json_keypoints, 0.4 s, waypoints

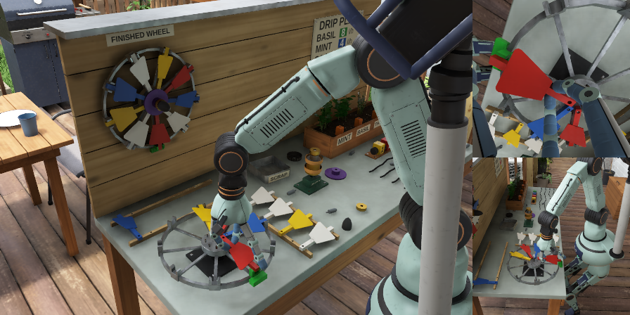R 351 207 940, 0 -1 -100, 97 -23 0, 72, tips 0 -108 131, 11 4 147, -11 4 147. Base. Camera -97 822 1607, 50 -71 -49, -82 -58 0
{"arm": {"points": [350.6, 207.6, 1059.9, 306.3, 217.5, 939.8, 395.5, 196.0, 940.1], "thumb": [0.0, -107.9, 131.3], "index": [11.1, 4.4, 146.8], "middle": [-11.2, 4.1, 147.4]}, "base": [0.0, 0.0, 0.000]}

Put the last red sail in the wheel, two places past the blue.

{"arm": {"points": [350.2, 207.4, 1044.0, 312.8, 215.7, 923.9, 388.0, 197.6, 924.2], "thumb": [0.0, -107.2, 131.3], "index": [-7.6, 2.5, 137.1], "middle": [7.4, 2.2, 138.1]}, "base": [-0.2, -0.1, 0.000]}
